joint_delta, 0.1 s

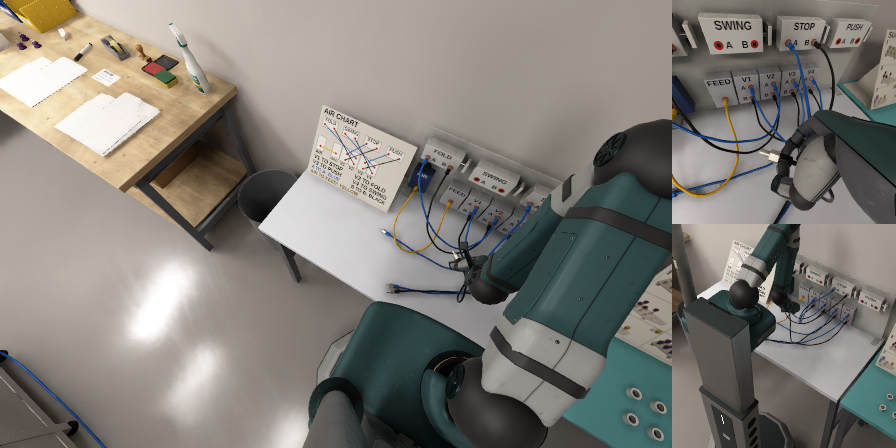R joints 0 49 145 -48 57, 411 37 1039, 16 51 -85, 69 -67 -27, 2, tips 15 34 106, 18 58 107, 6 45 63. Torso joints 915. Base. Camera -6 204 1846, 38 22 -90, 50 -86 0

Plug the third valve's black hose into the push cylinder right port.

R598452497570520498t502513493i503487492m500499501
